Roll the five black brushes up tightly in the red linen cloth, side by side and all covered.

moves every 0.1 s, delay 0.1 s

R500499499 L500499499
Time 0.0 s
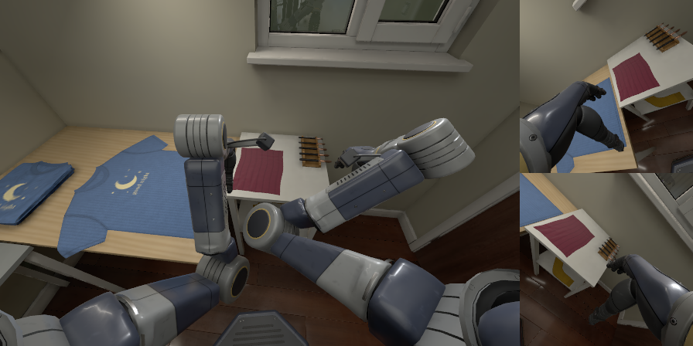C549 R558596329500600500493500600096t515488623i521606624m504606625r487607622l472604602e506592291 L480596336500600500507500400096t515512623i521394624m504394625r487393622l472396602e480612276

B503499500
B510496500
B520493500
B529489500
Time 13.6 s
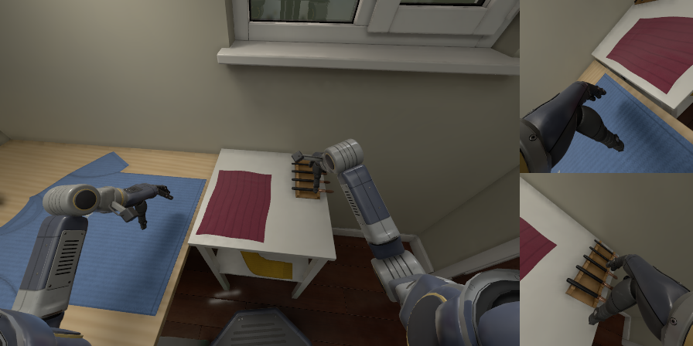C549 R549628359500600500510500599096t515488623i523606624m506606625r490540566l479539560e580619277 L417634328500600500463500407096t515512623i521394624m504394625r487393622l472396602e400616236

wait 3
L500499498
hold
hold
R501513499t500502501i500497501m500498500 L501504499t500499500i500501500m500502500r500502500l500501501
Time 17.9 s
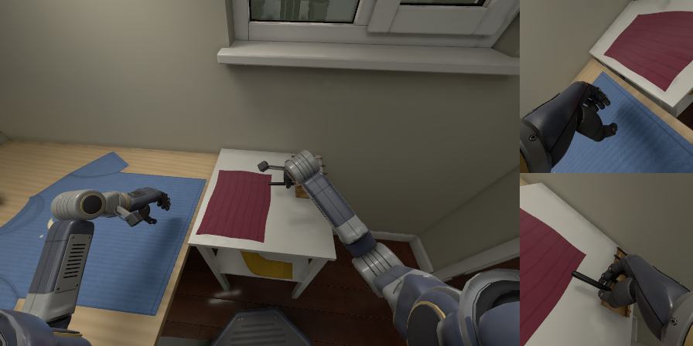C549 R524637360500600500512500599007t515534624i524555626m507557625r491540559l479539553e571620280 L417638328500600500463500407039t515480624i521426625m504426625r488425622l472424609e403618234

R449499498500501501500e476488524
R449500498t503513496r499501499l500501499
R449499498500501500500
R450499498
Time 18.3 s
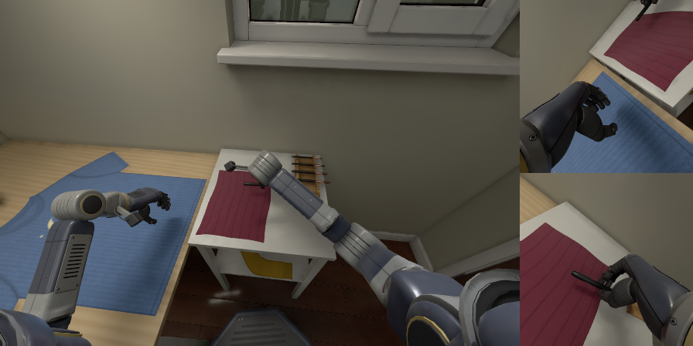C549 R500637359500600500513500599007t515534624i524555626m507557625r490541557l478541552e561615291 L417638328500600500463500407039t515480624i521426625m504426625r488425622l472424609e403618234

R451500499r500502499l500501499
R459506499501501501500
R473514498
R487521499e492499500
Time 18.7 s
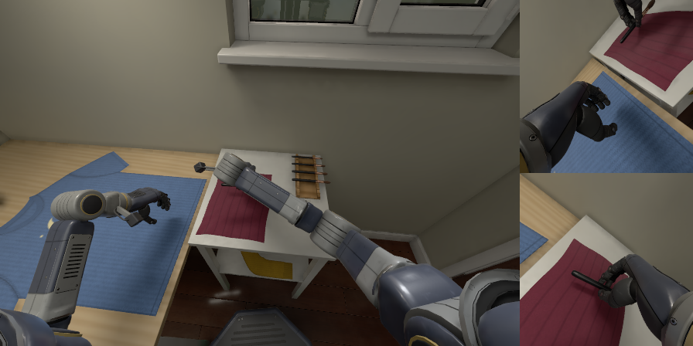C549 R481640359500600500515500599007t515534624i524555626m507557625r490543556l478542551e546609297 L418638328500600500463500407039t515480624i521426625m504426625r488425622l472424609e403618234

R496523499
R501520499 L501499499500501500500
R502515499500500500500 L501499499
R501509499
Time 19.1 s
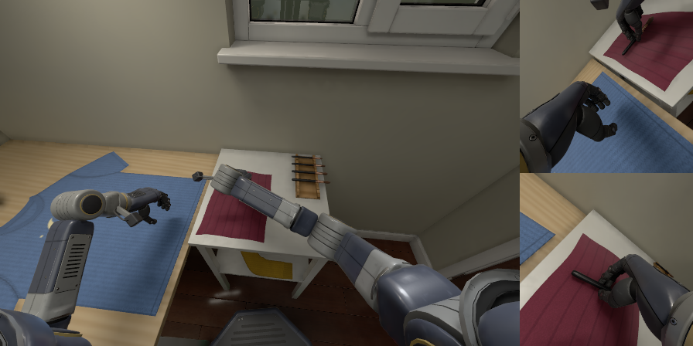C549 R478649359500600500515500599007t515534624i524555626m507557625r490543556l478542551e544610296 L417638328500600500462500408039t515480624i521426625m504426625r488425622l472424609e403618234

R500504499t501513496
hold
hold
R501500498
